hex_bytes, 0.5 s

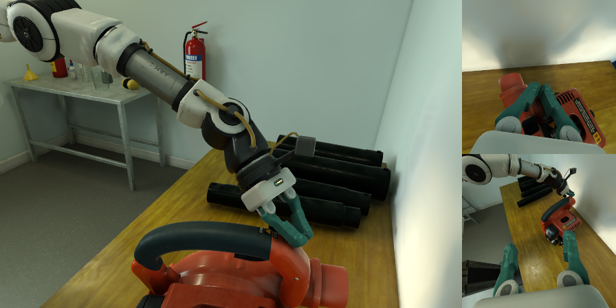R -325 53 164, 55 55 63, 80 -13 -59, 72. L 104 293 324, 56 63 -53, -69 0 -72, 0. Camera 648, 1 46 89, 100 -2 0

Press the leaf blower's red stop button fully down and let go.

7FF7FC7FE8008008000008D67C379E800800800FFF
